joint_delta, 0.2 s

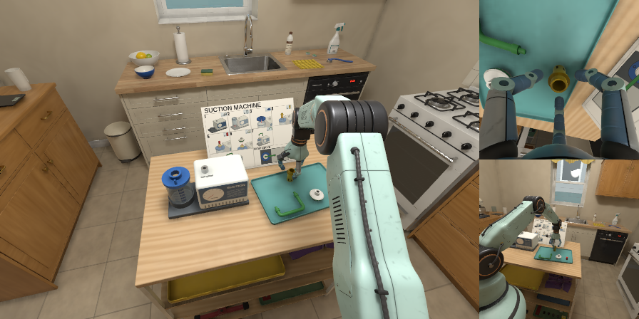R joints 24 49 71 3 56 -11, 561 -256 66, 0 0 -100, 96 -26 0, 57, tips 0 -37 147, 31 18 146, -32 19 147. Torso joints 305. Base. Camera 48 180 704, 69 -27 -67, -36 -93 0

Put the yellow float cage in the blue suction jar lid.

R500500500500500500478t500512500i490494500m511493500
